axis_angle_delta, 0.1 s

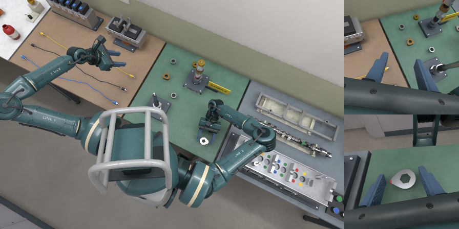R 272 -194 25, -77 -16 -62, -20 98 0, 63. L 388 334 288, 58 -39 -71, -56 -83 -1, 51. Base. Camera 35 -111 1162, 24 12 -96, 45 -89 0

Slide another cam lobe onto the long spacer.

right position: -0.1 0.0 -0.5; rotation: 0.27 -0.73 -0.63 0.1
left position: 0.0 0.0 0.0
base: 0.0 0.0 0.0
